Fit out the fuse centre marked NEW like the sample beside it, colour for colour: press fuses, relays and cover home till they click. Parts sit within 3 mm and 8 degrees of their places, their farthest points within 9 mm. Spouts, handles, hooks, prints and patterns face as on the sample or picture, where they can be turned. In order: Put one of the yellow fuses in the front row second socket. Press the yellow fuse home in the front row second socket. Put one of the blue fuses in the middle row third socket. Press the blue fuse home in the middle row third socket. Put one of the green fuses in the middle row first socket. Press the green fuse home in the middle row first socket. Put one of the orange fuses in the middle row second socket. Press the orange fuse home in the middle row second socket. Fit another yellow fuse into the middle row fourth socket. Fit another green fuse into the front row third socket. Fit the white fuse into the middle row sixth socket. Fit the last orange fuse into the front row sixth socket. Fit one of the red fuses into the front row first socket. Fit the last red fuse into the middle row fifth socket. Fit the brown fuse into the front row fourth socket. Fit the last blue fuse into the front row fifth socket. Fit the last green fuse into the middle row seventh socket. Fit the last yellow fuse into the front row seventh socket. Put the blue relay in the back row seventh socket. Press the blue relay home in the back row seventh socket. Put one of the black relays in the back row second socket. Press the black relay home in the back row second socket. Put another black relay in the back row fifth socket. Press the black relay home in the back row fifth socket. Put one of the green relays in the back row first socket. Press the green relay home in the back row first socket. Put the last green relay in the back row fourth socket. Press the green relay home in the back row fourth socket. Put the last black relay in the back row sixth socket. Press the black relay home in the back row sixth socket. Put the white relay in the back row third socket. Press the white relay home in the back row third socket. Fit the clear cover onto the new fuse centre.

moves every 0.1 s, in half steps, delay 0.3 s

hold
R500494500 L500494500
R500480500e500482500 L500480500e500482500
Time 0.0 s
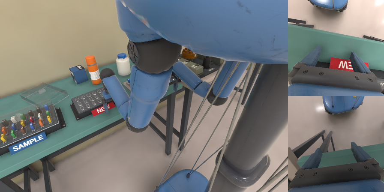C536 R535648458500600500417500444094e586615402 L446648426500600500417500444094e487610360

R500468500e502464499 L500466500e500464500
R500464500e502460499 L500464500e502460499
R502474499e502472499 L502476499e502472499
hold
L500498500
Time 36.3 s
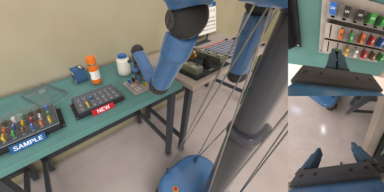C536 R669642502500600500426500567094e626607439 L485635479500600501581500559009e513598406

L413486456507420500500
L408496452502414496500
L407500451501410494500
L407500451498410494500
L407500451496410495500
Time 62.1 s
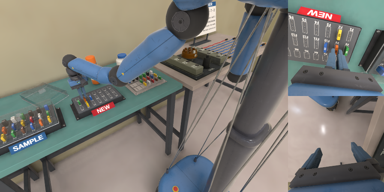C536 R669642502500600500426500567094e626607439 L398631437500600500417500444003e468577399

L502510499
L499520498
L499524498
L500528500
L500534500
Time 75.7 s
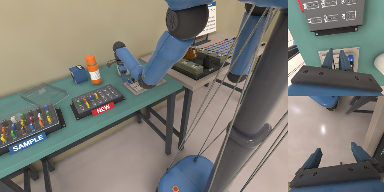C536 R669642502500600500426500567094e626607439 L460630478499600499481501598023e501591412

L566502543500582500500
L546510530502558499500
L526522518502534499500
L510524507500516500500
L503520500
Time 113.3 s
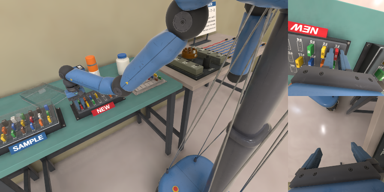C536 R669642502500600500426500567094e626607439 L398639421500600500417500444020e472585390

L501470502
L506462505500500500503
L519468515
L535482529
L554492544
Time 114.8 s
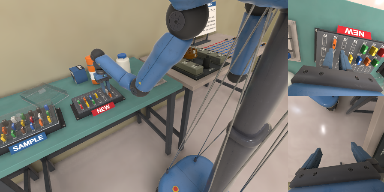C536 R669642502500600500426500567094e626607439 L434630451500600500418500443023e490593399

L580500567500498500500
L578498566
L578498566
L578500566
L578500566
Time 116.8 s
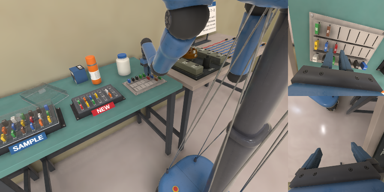C536 R669642502500600500426500567094e626607439 L500635506500600500419500441023e516583428

L500510500500502500500
L500524500500506500500
L500536500
L502538499
L502528499
L500518500
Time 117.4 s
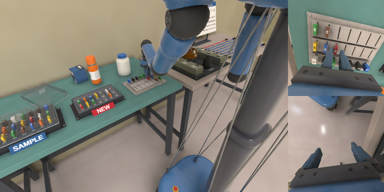C536 R669642502500600500426500567094e626607439 L500639506500600500417500444023e516583428

hold
hold
L499498498500500500478
hold
hold
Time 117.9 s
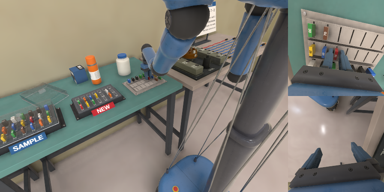C536 R669642502500600500426500567094e626607439 L500645506500600500417500444023e516583428

hold
hold
hold
hold
L500492500
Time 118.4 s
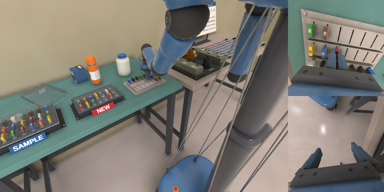C536 R669642502500600500426500567094e626607439 L500645506500600500417500444009e516583428

L500480500
L499462498
L496448495
L483440488
L467440477
L448454465
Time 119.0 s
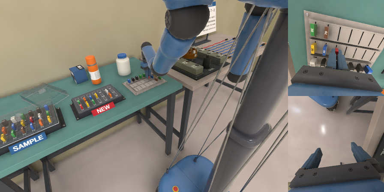C536 R669642502500600500426500567094e626607439 L500639506500600500417500444009e516584427

L431472452
L419488444
L414496440
L414500440
L415500439
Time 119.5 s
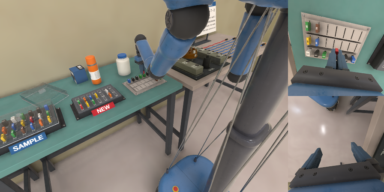C536 R669643502499600500426500567094e626607439 L489627498500600500417500444009e511586423

L415500439
L414500440
L414500440
L414500440
L414500440
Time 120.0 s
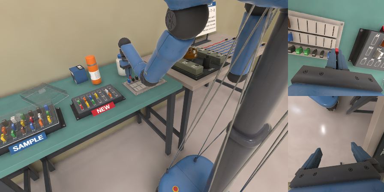C536 R669642502499600500426500567094e626607439 L464627481500600500417501444009e502590414

L415500442
L415498442
L418498442
L429500451
L444504460
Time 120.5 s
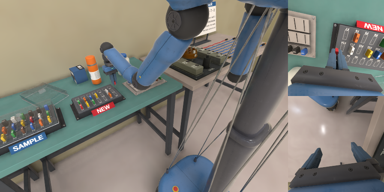C536 R669642502499600500426500567094e626607439 L440627465501600500417501444009e491590407

L463514475
L482526486
L494526495
L500520500
L501510502
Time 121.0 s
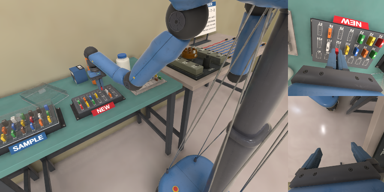C536 R669642501500600500426500567094e626607439 L422628453501600500417501444009e483587403

hold
L500500500
hold
hold
hold
hold
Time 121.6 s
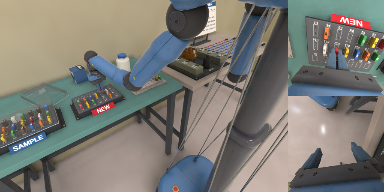C536 R669642502500600500426500567094e626607439 L422633452500600500417500444009e483587403

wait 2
L500504500
L500512500500502500500
L500518500
L500520500
L500522500
L500528500
L500528500
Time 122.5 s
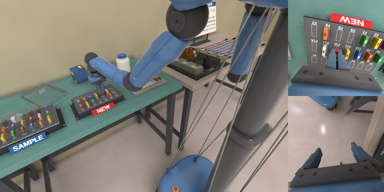C536 R669642502500600500426500567094e626607439 L422636452500600500417500444009e483588402

L500528500
L500524500499500498500
hold
hold
L500512500
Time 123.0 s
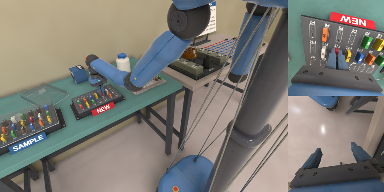C536 R670643501499600500426499567094e626607439 L422638452499600500417500444009e483588402

L500504500499500498511
L500500500
hold
hold
hold
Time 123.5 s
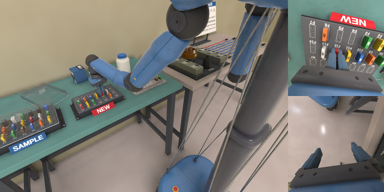C536 R669642502500600500426500567094e626607439 L422638452500600500417500444009e484588402

hold
hold
L500492500
L500482500
L501470502500500500503
L507464502
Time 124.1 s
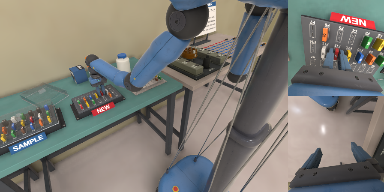C536 R669642502500600500426500567094e626607439 L422638452500600500417500444020e484588402

L520468510
L536480518
L558492529
L575498538
L585500541
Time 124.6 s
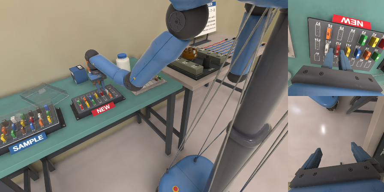C536 R669642502500600500426500567094e626607439 L424631453500600500417500444023e484588403

L589500543500502500500
L590500544
L590500544
L590500544
L590500544
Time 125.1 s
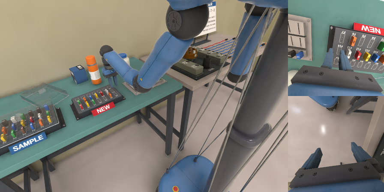C536 R669642502500600500426500567094e626607439 L447630465499600500417499445023e497593406

L588500546
L588500546
L590500544
L590500544502502499500
L589498547
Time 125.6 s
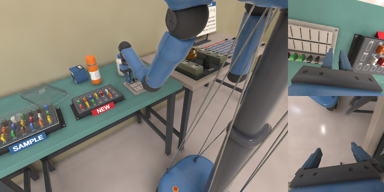C536 R669642502500600500426500567094e626607439 L469630476499600500417499445023e506594409

L588498546
L590500544
L587500544
L576500537
L563502530
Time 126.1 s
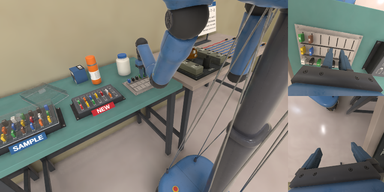C536 R669642502500600500426500567094e626607439 L497630490500600500416500445023e517592416

L541512521
L524522512
L509524505
L501518502
L499510498
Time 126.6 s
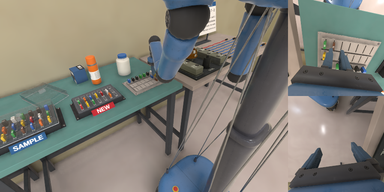C536 R669642502500600500426500567094e626607439 L514631499500600500416500446023e522590421

hold
hold
hold
L500510500500498500500
L500524500500496500500
